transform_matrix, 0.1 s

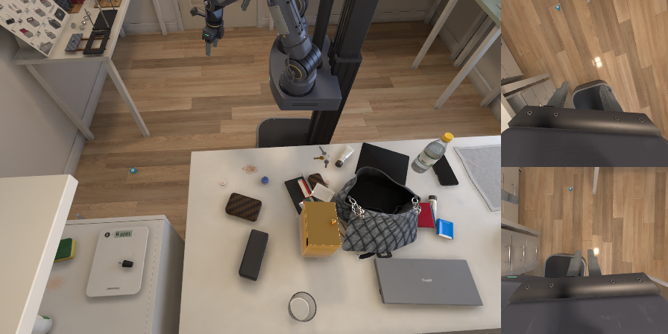R 300 -237 1029, 42 7 -90, 17 -99 0, 11. L 443 -1 970, 20 -7 -98, -38 -93 0, 60. Base. Camera 244 1108 1746, 2 -52 -85, -100 -1 -1
right matrix: 0.891 0.167 0.423 0.300 0.150 -0.986 0.073 -0.237 0.429 -0.001 -0.903 1.029; gripper: 0.011
left matrix: 0.906 -0.377 0.195 0.443 -0.369 -0.926 -0.074 -0.001 0.209 -0.005 -0.978 0.970; gripper: 0.060
base: 0.000 0.000 0.000

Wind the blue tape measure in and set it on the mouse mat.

right matrix: 0.891 0.167 0.421 0.301 0.150 -0.986 0.073 -0.237 0.427 -0.002 -0.904 1.029
left matrix: 0.906 -0.377 0.193 0.444 -0.369 -0.926 -0.075 -0.001 0.207 -0.003 -0.978 0.969
base: 0.026 0.001 0.000
